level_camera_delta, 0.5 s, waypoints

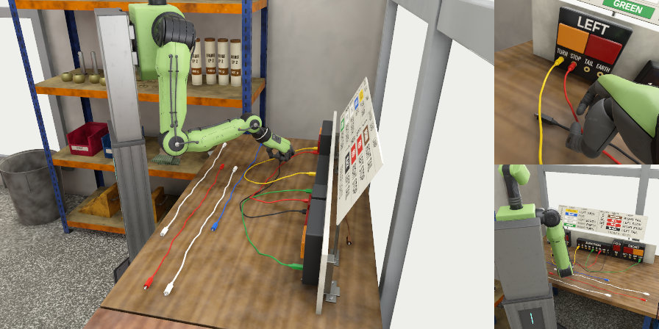R 133 668 1420, 8 94 32, 99 -3 -15, 7, tips 18 32 106, 18 63 108, 6 43 75, -10 40 66. Base. Camera 697, 0 44 90, 100 0 0

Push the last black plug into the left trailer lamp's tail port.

R499512522508503501501t500500500i500500499m500500500r500500500 B500500499
